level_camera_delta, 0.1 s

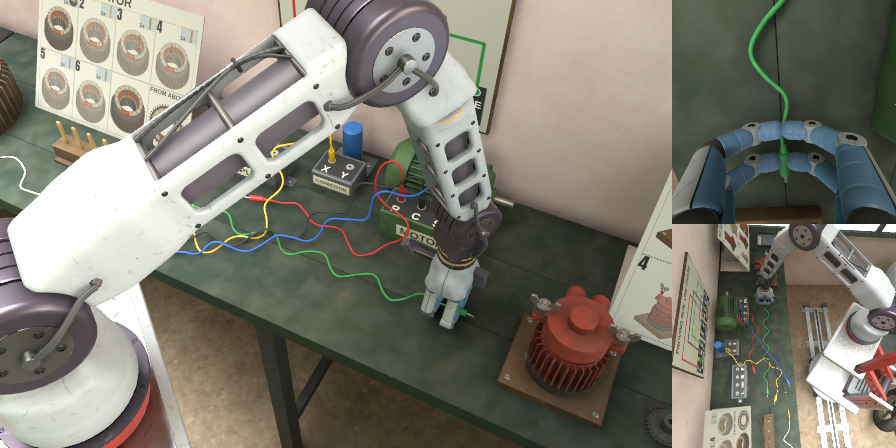R 163 953 614, -1 100 1, 49 -1 87, 0, tips 18 -7 130, 18 5 130, -18 10 129, -18 -10 129. Base. Camera 965, -2 76 65, 100 2 0

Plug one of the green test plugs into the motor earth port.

R500478503513509507500t500517487i500475480m500476483r500524483 B500500500
